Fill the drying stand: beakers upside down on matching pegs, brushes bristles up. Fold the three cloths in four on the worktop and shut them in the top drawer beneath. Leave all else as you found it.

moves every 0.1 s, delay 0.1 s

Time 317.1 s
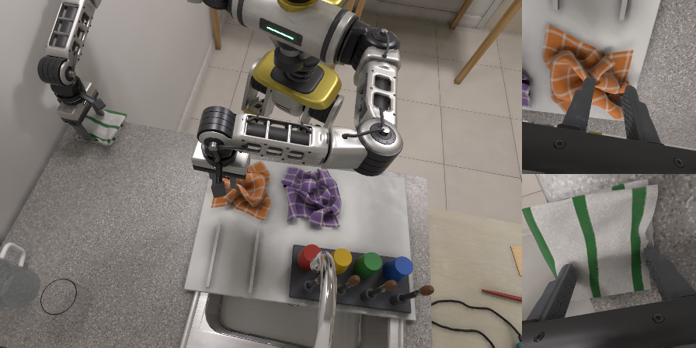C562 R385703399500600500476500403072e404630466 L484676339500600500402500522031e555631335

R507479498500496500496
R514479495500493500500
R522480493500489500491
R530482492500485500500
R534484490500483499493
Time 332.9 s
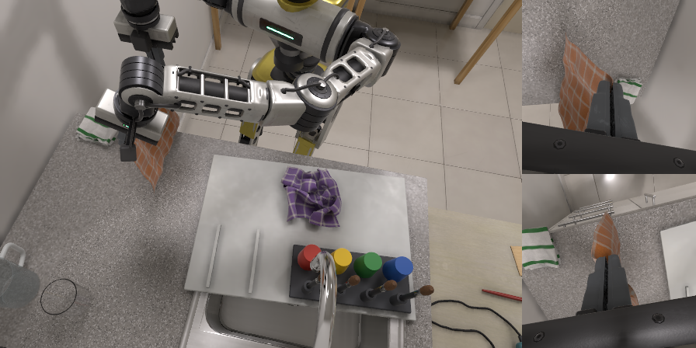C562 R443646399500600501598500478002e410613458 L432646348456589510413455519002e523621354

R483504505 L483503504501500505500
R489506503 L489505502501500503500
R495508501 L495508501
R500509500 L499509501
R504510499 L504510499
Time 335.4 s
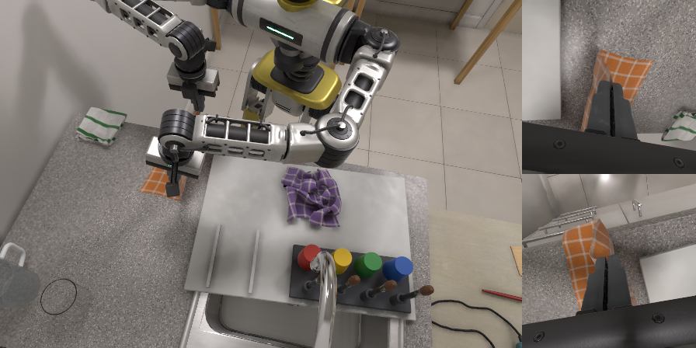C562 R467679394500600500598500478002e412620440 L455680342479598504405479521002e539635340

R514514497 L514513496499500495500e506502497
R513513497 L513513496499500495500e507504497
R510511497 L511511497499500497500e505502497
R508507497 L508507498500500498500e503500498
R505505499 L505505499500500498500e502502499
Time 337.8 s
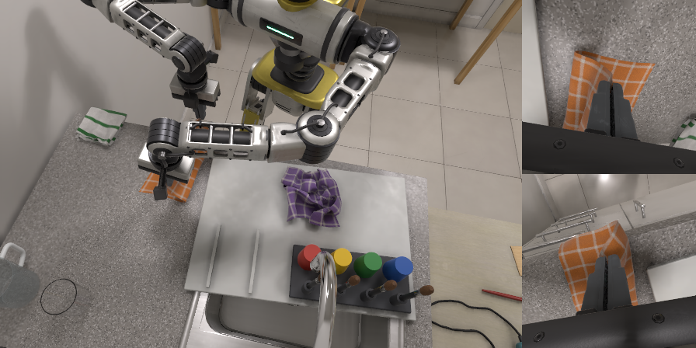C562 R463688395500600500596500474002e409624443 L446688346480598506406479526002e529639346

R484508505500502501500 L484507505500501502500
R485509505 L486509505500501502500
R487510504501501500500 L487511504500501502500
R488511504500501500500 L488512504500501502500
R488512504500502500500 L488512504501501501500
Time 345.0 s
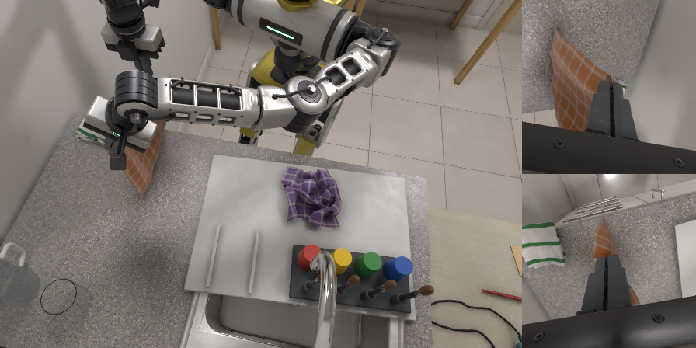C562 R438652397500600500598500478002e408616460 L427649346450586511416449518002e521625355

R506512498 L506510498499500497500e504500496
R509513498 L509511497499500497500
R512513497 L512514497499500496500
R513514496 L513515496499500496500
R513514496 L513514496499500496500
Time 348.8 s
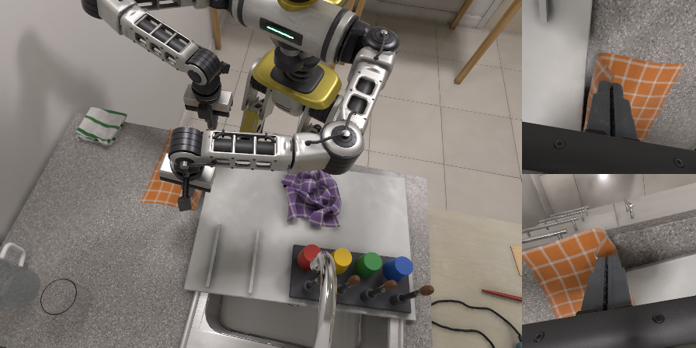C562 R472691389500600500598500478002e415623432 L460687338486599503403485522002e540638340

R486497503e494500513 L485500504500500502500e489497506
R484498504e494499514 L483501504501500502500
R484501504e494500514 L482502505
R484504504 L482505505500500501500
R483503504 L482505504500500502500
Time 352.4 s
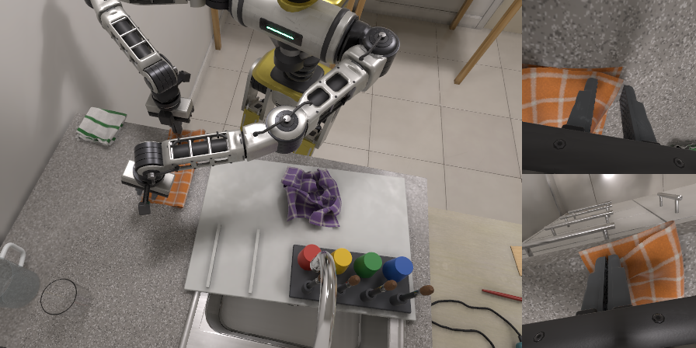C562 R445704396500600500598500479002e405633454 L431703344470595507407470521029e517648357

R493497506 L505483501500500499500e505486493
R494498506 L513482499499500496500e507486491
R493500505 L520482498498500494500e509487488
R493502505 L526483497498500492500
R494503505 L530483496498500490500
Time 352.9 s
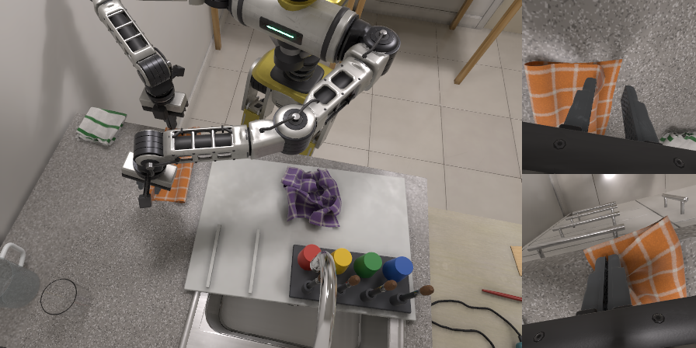C562 R441703398500600500598500479002e404633459 L437694344476597505405476522029e522641351

R494503504 L531482496498500490500
R495504504 L531482496498500491500
R496503503 L530483496497500491500
R497502502 L528484497497500491500
L521488498498500492500
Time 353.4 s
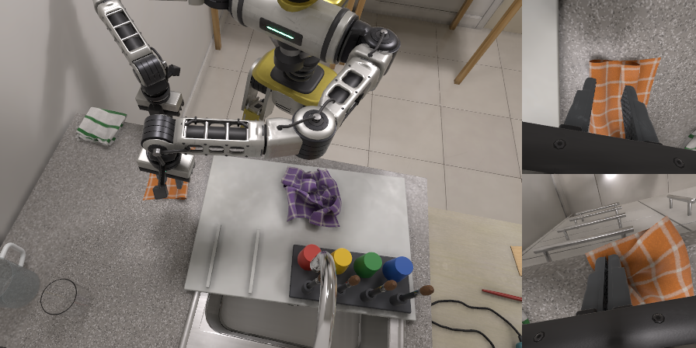C562 R438705400500600500598500479002e404634462 L454684343494600501403494522029e530635346

L513492498499500495500
L506496499500500498500
hold
hold
hold
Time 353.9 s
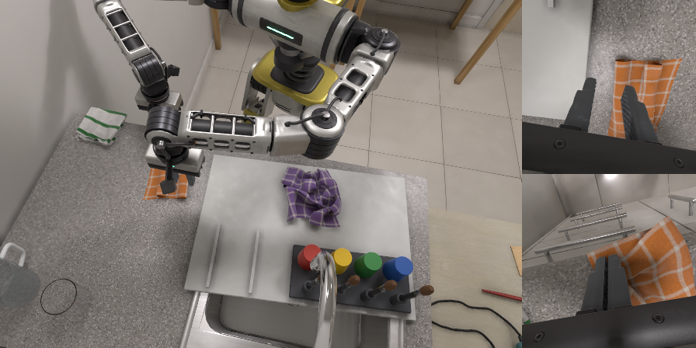C562 R438705400500600500598500478002e404634462 L459681343500600500402500522029e531633345

hold
R500500500500500500510
R500500500500500500505
R500500500500500500506
hold
hold
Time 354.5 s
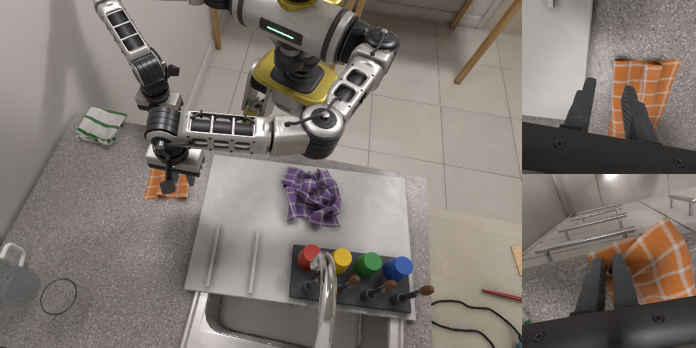C562 R438705400500600500598500478010e404634462 L459681343500600500402500522029e531633345

hold
R500500500500500500508
hold
R500500500500500500507
R500499500
R500497500500500500503
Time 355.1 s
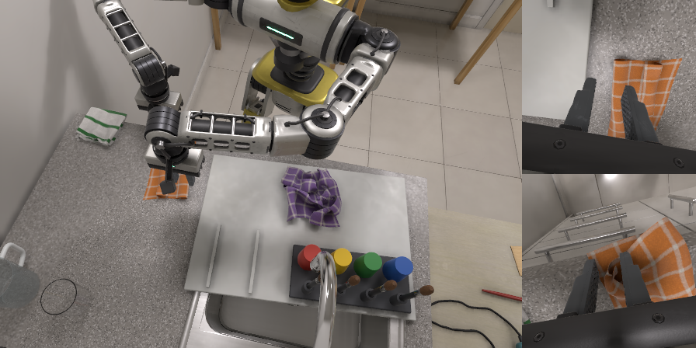C562 R438705400500600500598500478025e404634462 L459681343500600500402500522029e531633345

R500494500
R500491500e501493501
R500488500 Le501496500
R502485499500500500506
R504484496
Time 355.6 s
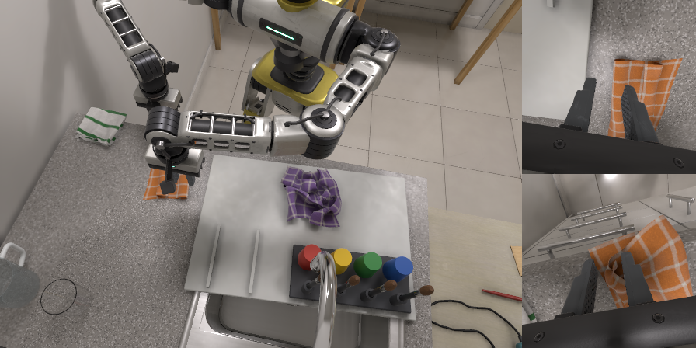C562 R438700400500600500598500478034e404631462 L459681343500600500402500522029e531632345

R506484494500500500505
R507482492
R509482492500500500504
R509482492
R508484492
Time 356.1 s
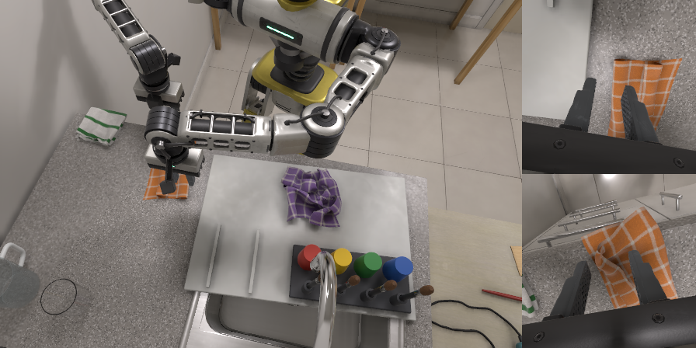C562 R442691397500600500598500479043e405627458 L459681343500600500402500522029e531632345

R506488494
R504492496
R502496498
hold
hold
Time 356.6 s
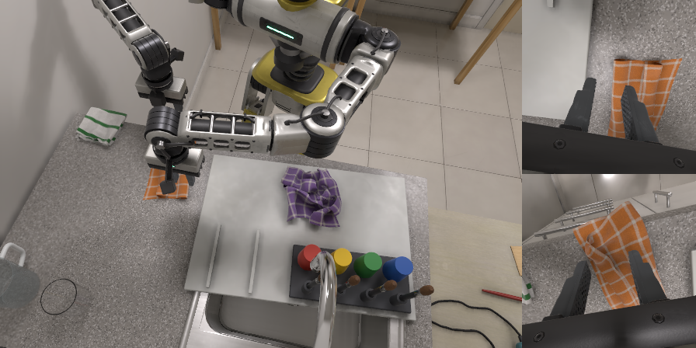C562 R445686395500600500598500479043e406625455 L459681343500600500402500522029e531632345

R500503499501501500500 L499503502
R500506498501502500494 L497507503500499500497
R501509495500503501500 L495512505500498501500
R501512494500504502494 L492516507500497501497
R501514493501505502500 L491518509501496501500
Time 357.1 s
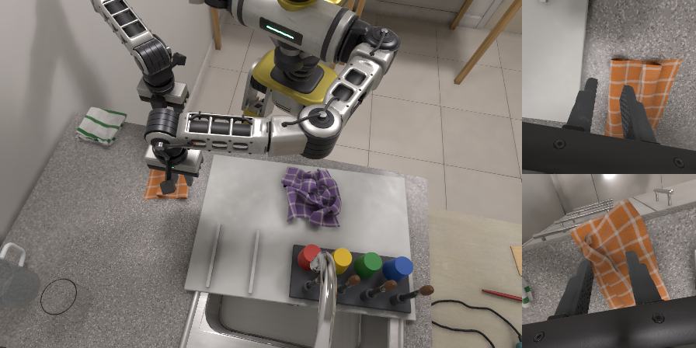C562 R445690393498600501597502474031e406626452 L457686345499600500402499519023e529635346

R501515492500505501494 L491519509501496502497
R502515492500505501500 L491520508500496502500
R502515493501506501494 L491519509500496502496
R501515493501506502500 L491519509500497502500
R501515493500505502496e503502488 L491519508500497502500
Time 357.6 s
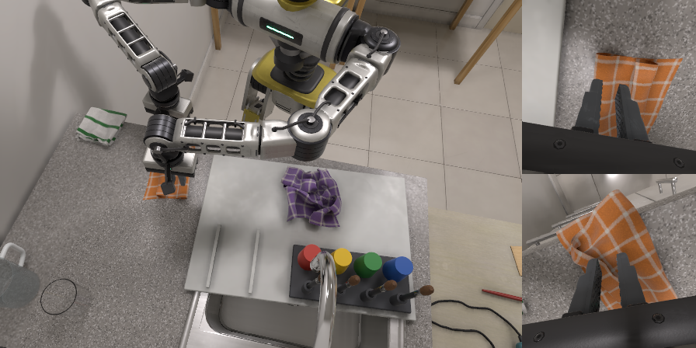C562 R446698389496600502593505464019e408629445 L451696349495600500401495512016e526641348

R501514493500504501500 L493519507500497501500
R501514494500503501500 L494518506500497501500
R501514497500502501500 L496516504
R501513499 L498514502e498503502
R500511499 L499511500
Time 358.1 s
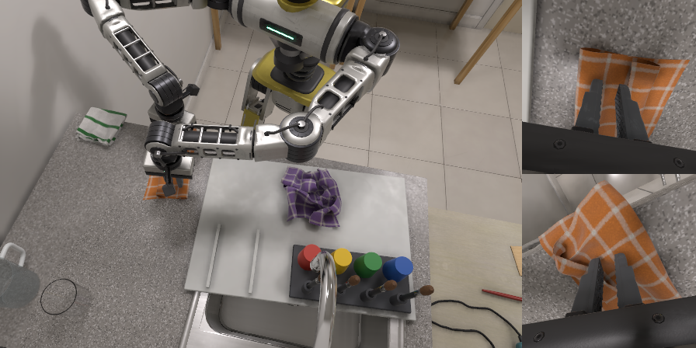C562 R447706387494600503591507460015e409631441 L449706352494600500401494508016e524646350

R500508500500500500503 L499508500500500500503
R499505501 L499505500
R498502501500500499509 L498502500500500500508
R497501501499500499500 L497501501500500499500
R496501502499500498510 L495501501500500498510
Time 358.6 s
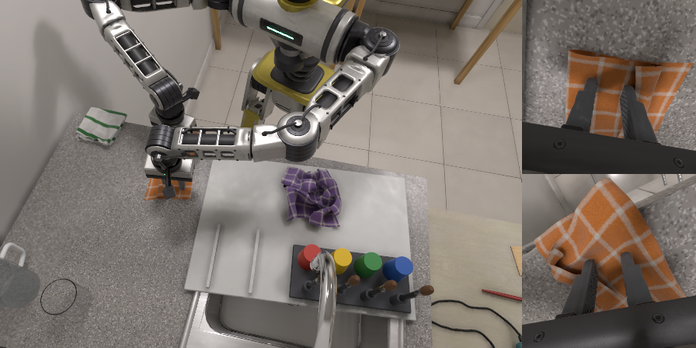C562 R446708387495600502591505460027e408632441 L448708352495600500400495508027e522646352

R495501503 L494501501
R494501503500500499509 L494501501500500499510
R495501503 L494501501
R495501503499500499510 L494501501500500499510
R494501503 L494501500
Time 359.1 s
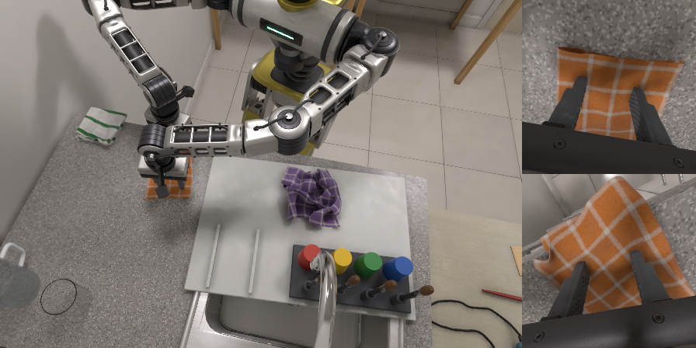C562 R444708388498600501591503460056e407633446 L445708352498600500400498508057e518647356

R494501502500500500510 L494501500500500500510
R495500502 L494501500
R495500502500501500509 L494501501500500500509
R495501503 L494501501
R495501502500500500503 L494501501500500500503
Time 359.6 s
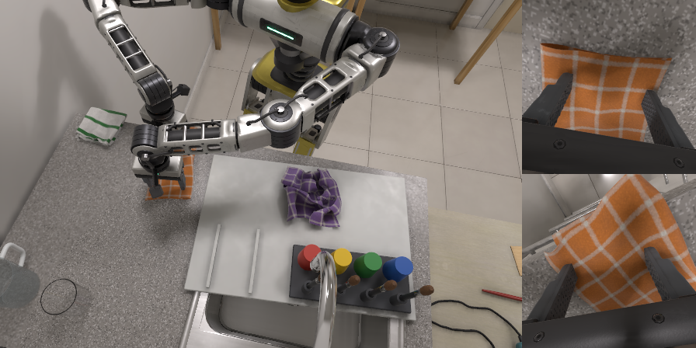C562 R441708389498600501591502459075e406633449 L442708353498600500400498508077e514647361

R496500502 L496501500
L497501500
hold
hold
hold
R499501500
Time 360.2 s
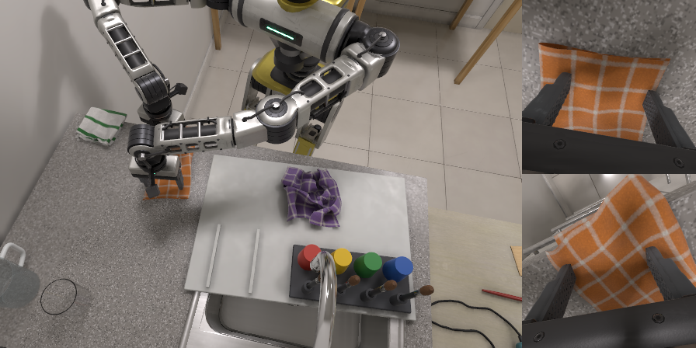C562 R440708390498600501591502459078e406633449 L440708353499600500400499508080e512647363

L499501500500500500500
R500501500500500499500
L500501500500500499500
R502501499500501499500 L500501499500501499500
R504501499500502499500 L501501499500503500500
R506501498500503500500 L502501499500504500500
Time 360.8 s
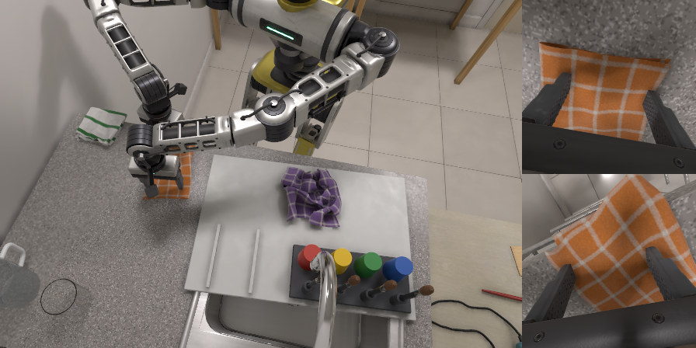C562 R440708390500600501591500458078e406634450 L440708352500600500400500509080e512647364

R507501498500504500500 L502501498500504500500
R508501498500504500500 L502501498500504500500
R508501498500504500500 L502501498500504500500
R507501497500504500500 L502501498500504500500
R507501497500504500500 L502501497500504500500
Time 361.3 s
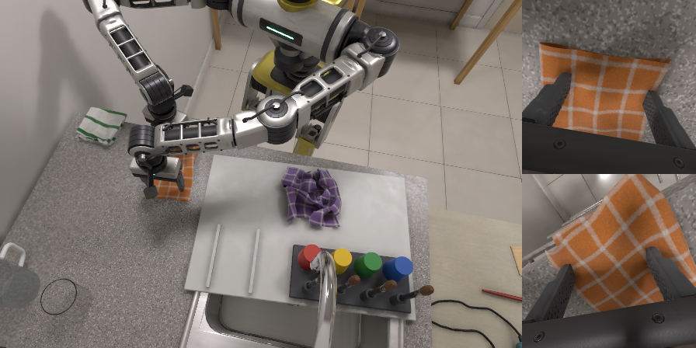C562 R444708389500600500588500452078e407634447 L441708352500600500401500517080e513647362

R507501497500504500500 L502501497500504500500
R507500498500504500500 L502501498500503500500
R505500498500503500500 L502500499500503500500
R503498499500502500500 L501499499
R502493499e501492499 L501494499500501500500
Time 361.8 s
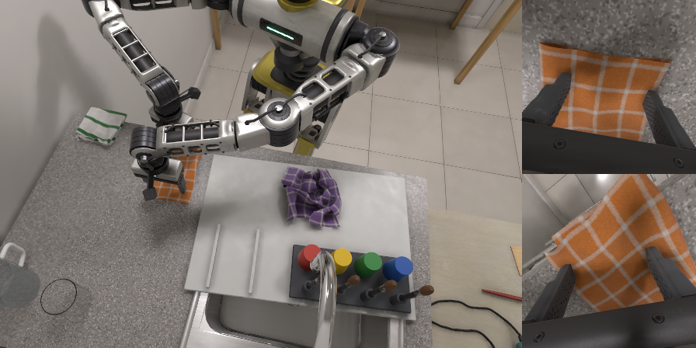C562 R447708388500600500584500446078e407634444 L443708351500600500403500523080e514647360

R501487500e502490499 L500487499
R500482500 L501481499
R500481501500501499497 L503479499500500500495
R500484503500505497500 L508480497
R500490505500508494500 L515482494500500500491
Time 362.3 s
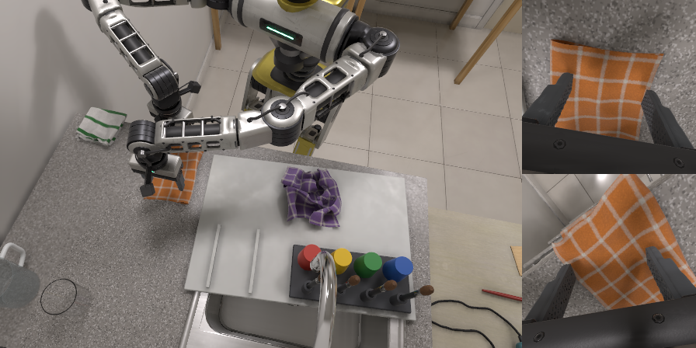C562 R448700388501600500583499444075e407629447 L444700351500600500403500523075e516642357

R500494506499511491500 L521484492e521488477
R501498508499513490495 L525484490500499499492
R501499509500514489500 L527485489
R501499509500514489500 L527485489500500500491
R501498508499514489500 L527485489
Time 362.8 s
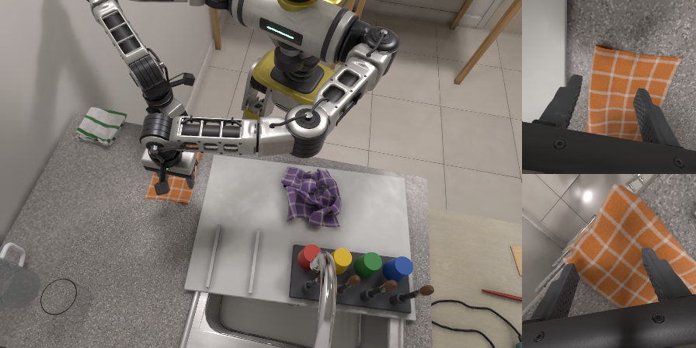C562 R448698392519598498567486427070e405632458 L456691346500600500403500523049e530637345

R501498508499514489495 L527485489501500500492
R500499508499514489500 L527485490
R500499508500514489497 L527485489500499499492
R500498508500514489500 L526486489e524491489
R500497508499514489497 L523487490e523490491
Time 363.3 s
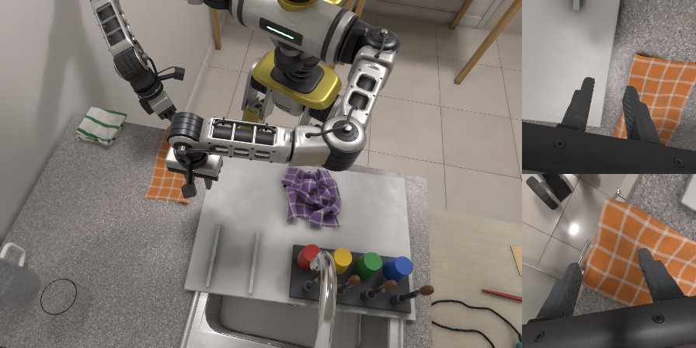C562 R448697397537592490541474412062e404636471 L471683341500600500402500522033e545633338

R500498508499513489500 L518490493
R500498507499513489497 L512493496
R500498507500514489500 L506497498
R500498508500514489497 L502499499500500500497
R500498507499514489500
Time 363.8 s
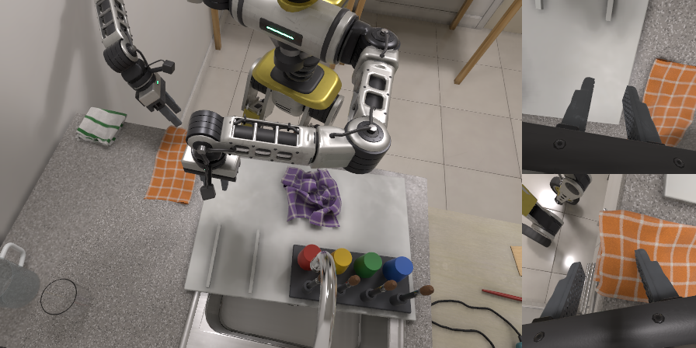C562 R448695401551583478511469406053e406640484 L479679339500600500402500522033e550631336

R499498507499514489500
R499499507498512489500
R500501507496511491500
R502506506493507495500
R503510506489503498500
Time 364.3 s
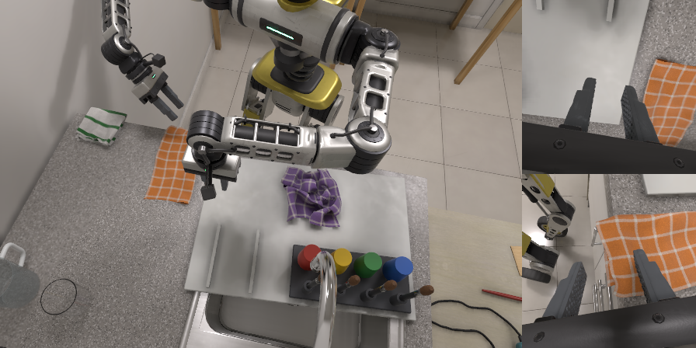C562 R447695404559571462483465408053e410642497 L479679338500600500402500522030e550631336

R504514505485501501500
R505517505483500503500
R505517505483499503500
R505517505483499503500
R505516505483499503500
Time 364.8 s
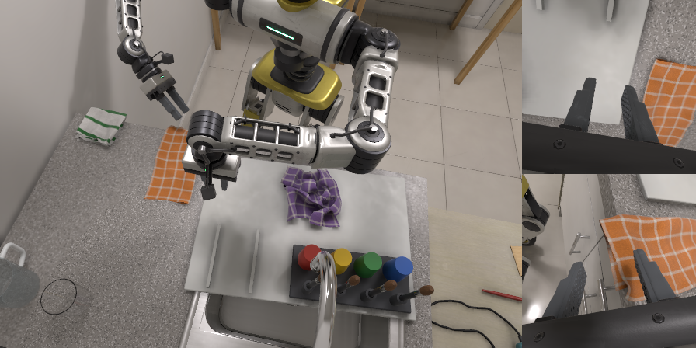C562 R450703407558558443482440422053e415643505 L479679339500600500402500522030e550631336

R504515506484499504500
R503512505488499503500
R502508502492499502500
hold
R500501500
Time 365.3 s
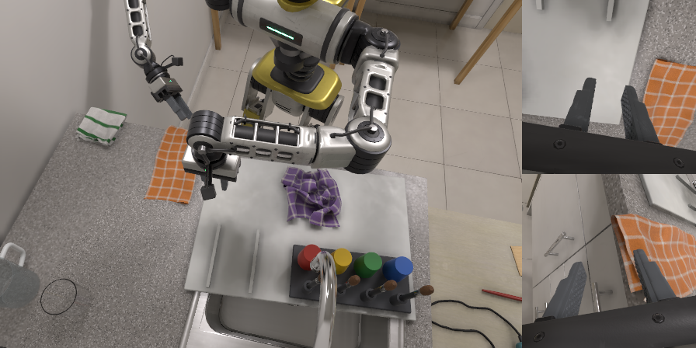C562 R451710409557546432486424437053e415644506 L479679339500600500402500522030e550631336

hold
hold
R500499499500500500504
R500499498500500500510
R501499496
R501499493500500500505
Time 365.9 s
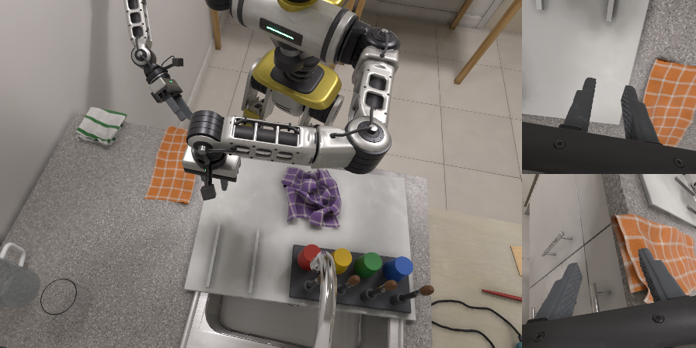C562 R451710409557546432486424437063e415644505 L479679339500600500402500522030e550631336

R501498490
R501499488
R501499485
R502500482
R503500481
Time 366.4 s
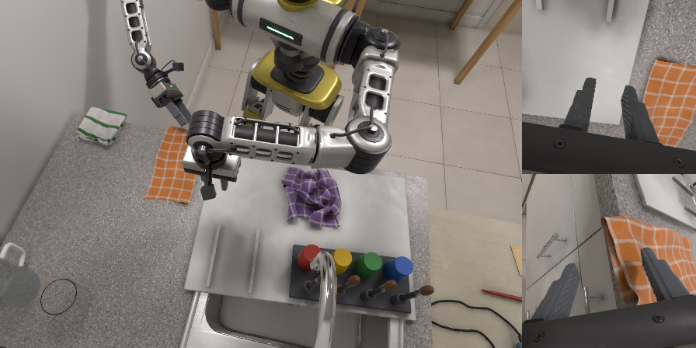C562 R452709402557546432486424437068e411645499 L479679339500600500402500522030e550631336

R503500481500500501497
R502500483
R502500486
R502499492500500500492
R502498498500500500483
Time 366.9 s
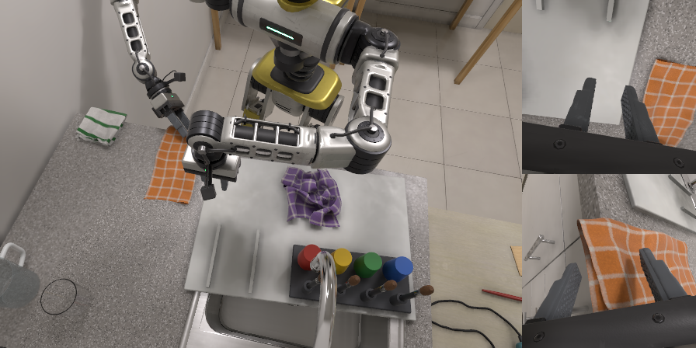C562 R454709393557546432486424437057e408646490 L479679338500600500402500522030e550631336

R502497503
R501496505500500500491
R501496505
R502497505500500500489
R502497504
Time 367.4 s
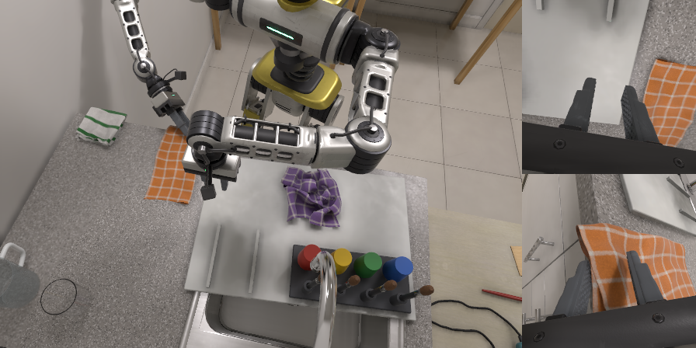C562 R455707395557546432487424437028e409645493 L479679339500600500402500522030e550631336

R501498503500500500490
R500499503
R500499502500500499492
R501499502
R501500502500500500496
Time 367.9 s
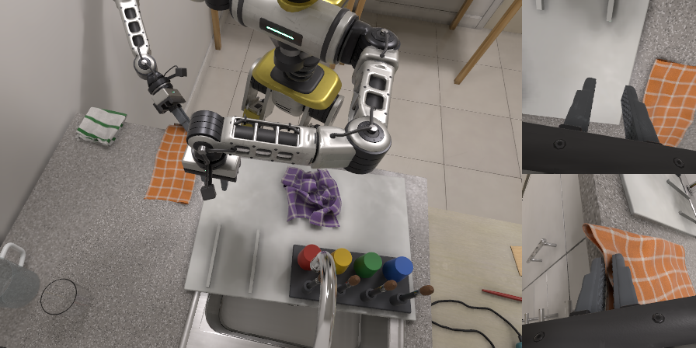C562 R455706397557546432486424437010e410645495 L479679339500600500402500522030e550631336

hold
R500502501
hold
hold
hold
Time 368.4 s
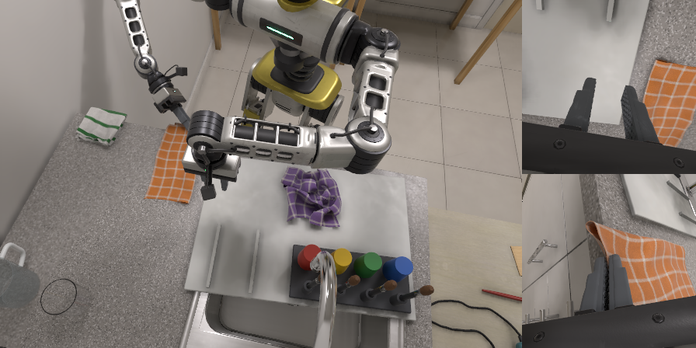C562 R455707397557546432486424437003e410645495 L479679339500600500402500522030e550631336

hold
R500501501500500500500
hold
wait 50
R500499499501500500500
R500497499502500500500
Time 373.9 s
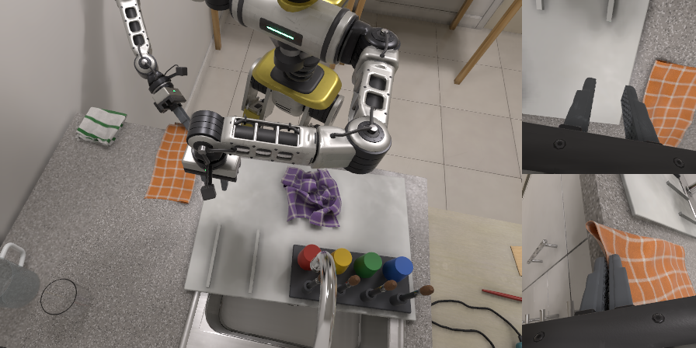C562 R455707397557545432486423437003e410645496 L479679339500600500402500522030e550631336

R500493499503500499500
R499490498504500499495
R499487497505500499500
R499486496506500499500
R499485495508500499500
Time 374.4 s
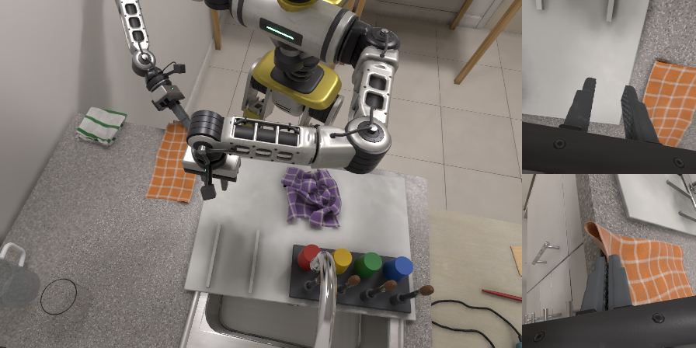C562 R455702396558550435485428432002e410643496 L479679339500600500402500522030e550631336

R499485493509500498500
R499485491510500498500
R498485490512500498500
R497484489513500498500
R497485488513501497500e492493478
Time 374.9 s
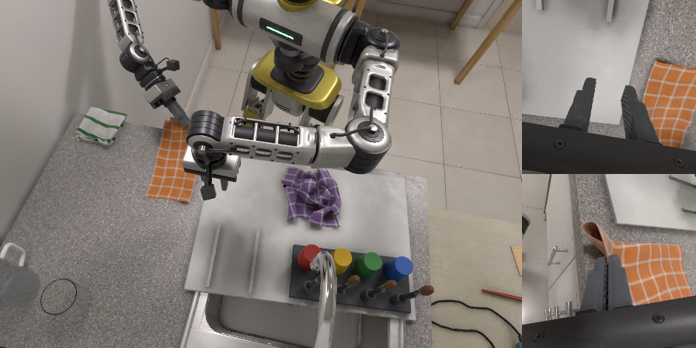C562 R455693392559560446484443419002e407639488 L479679339500600500402500522030e550631336

R497487486513501497500
R497489485514500497500
R497490482514500497500
R496492481515500497500
R496493480515500498500
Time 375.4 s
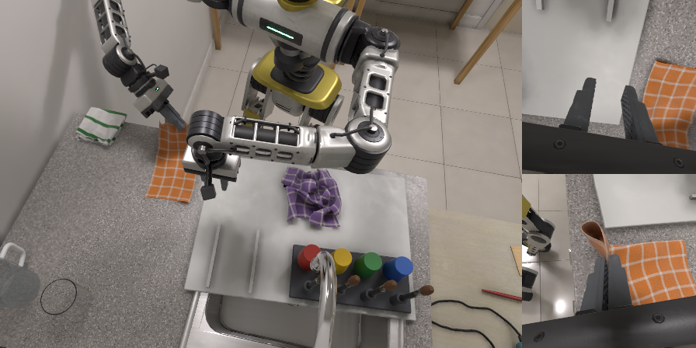C562 R453687384562570463482467407002e404634471 L479679339500600500402500522030e550631336

R496493480515500498500
R496494480515500497500
R496496480514500497500
R496499481513500498500
R496501481512501498500
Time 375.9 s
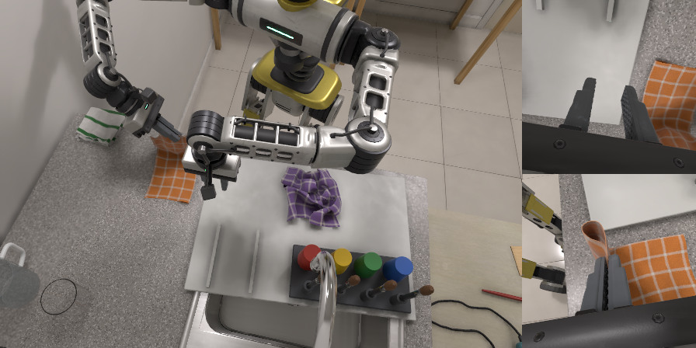C562 R452684373564575484482495402002e406630450 L479679339500600500402500522030e550631336

R496503481511501498500e509496464
R496504481511500498500e511498463
R496504481510500499500
R497506482509500499500
R497507484508500498500
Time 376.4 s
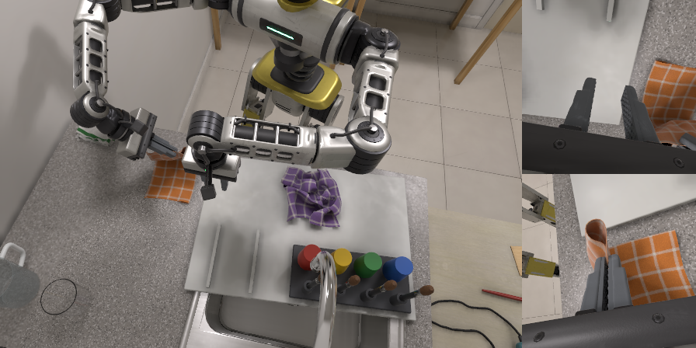C562 R450686362566575499481516403002e413630432 L479679338500600500402500522030e550631336

R497508486507500498500
R497509488505500500500
R498510489504500500500
R498511489503500500500
R498511489503500499500
